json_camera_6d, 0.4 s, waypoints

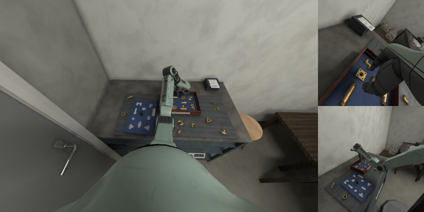R 194 -106 889, 3 60 80, 100 -6 2, 24, tips 19 26 149, 19 87 150, 8 53 89, -13 49 79. Base. Camera 1544, 0 -60 -80
{"arm": {"position": [0.194, -0.106, 0.889], "rotation": [-0.061, -0.799, 0.598, 0.998, -0.064, 0.016], "gripper": 0.024, "thumb": [0.019, 0.026, 0.149], "index": [0.019, 0.087, 0.150], "middle": [0.008, 0.053, 0.089], "ring": [-0.013, 0.049, 0.079]}, "base": [0.000, 0.000, 0.000]}

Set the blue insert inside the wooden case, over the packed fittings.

{"arm": {"position": [0.184, -0.103, 0.885], "rotation": [-0.114, -0.796, 0.595, 0.993, -0.107, 0.047], "gripper": 0.024, "thumb": [0.020, 0.026, 0.149], "index": [0.019, 0.086, 0.150], "middle": [0.008, 0.052, 0.089], "ring": [-0.013, 0.049, 0.079]}, "base": [0.000, 0.000, 0.001]}
